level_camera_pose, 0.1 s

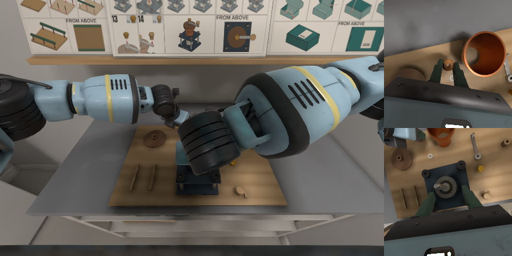R 23 340 211, 0 90 44, 100 0 0, 65. L -48 425 432, 20 90 40, 90 -1 -44, 25. Base. Head 0 46. Camera 1350, 0 72 70, 100 0 0
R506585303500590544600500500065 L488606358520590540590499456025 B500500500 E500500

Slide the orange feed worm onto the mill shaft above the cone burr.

R513580300500590544600500500105 L489594349516590542594499466000 E500499
